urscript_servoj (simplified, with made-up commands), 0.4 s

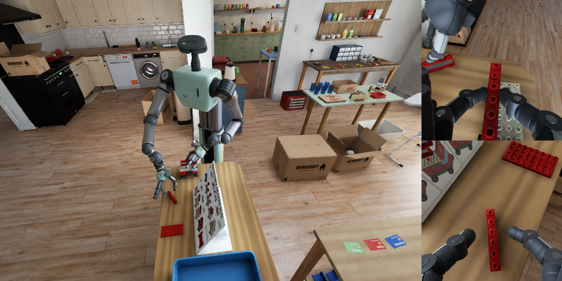R joints 41 9 -56 66 -45 -25 124, 603 114 882, 27 58 -77, 93 -37 5, 39, tips 0 -29 145, 23 102 130, 0 27 147, -23 102 130. L joints -32 5 10 131 -57 -33 103, 380 103 960, 59 -57 -57, -71 -70 -4, 9, tips 0 16 144, 23 -84 143, 0 -11 145, -23 -78 145. Torso joints 874. Base. Camera 1130 754 1883, -68 -41 -61, -50 86 -3
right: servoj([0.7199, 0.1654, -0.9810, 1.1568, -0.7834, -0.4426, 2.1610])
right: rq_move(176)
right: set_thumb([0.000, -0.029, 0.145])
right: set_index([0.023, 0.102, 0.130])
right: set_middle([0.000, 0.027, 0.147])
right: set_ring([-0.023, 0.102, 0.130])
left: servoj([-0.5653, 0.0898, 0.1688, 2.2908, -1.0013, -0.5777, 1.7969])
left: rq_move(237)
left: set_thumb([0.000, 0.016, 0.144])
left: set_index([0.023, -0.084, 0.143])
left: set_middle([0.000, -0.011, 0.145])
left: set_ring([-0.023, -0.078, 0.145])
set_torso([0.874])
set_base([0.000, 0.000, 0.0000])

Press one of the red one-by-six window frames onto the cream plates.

right: servoj([0.7196, 0.1656, -0.9811, 1.1565, -0.7828, -0.4418, 2.1602])
right: set_thumb([0.000, -0.030, 0.145])
right: set_index([0.023, 0.103, 0.129])
right: set_ring([-0.023, 0.103, 0.129])
left: servoj([-0.5480, 0.0509, 0.1426, 2.1802, -0.9347, -0.5644, 1.6652])
left: rq_move(255)
left: set_thumb([0.000, -0.008, 0.131])
left: set_index([0.023, -0.089, 0.139])
left: set_middle([0.000, 0.024, 0.122])
left: set_ring([-0.023, -0.077, 0.145])
set_base([0.000, 0.000, 0.0002])
